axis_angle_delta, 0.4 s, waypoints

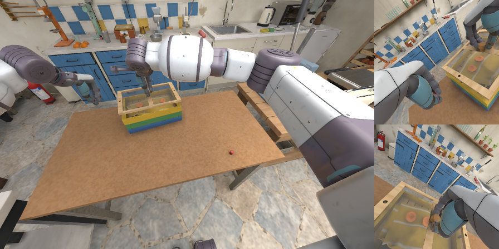R 818 75 197, 1 0 -100, 100 1 1, 16, tips 21 36 153, 30 75 154, 6 70 155. L 777 322 207, -1 0 -100, -98 18 1, 3, tips 22 -45 153, 29 -63 153, 5 -73 155. Base. Head -12 50. Camera 207 -16 600, 63 -13 -77, -21 -98 0

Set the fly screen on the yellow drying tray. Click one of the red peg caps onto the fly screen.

right position: 0.0 0.1 -0.3; rotation: -0.44 0.71 -0.55 0.8; gripper: 0.1; thumb: 0.4 2.2 -0.6; index: -0.1 -1.7 -0.7; middle: 0.1 -0.3 -0.2
left position: 0.0 0.0 0.0; gripper: 0.0; thumb: -0.6 -1.4 -0.5; index: 0.0 0.1 0.0; middle: 0.1 1.3 -0.6
base: 0.0 0.0 0.0
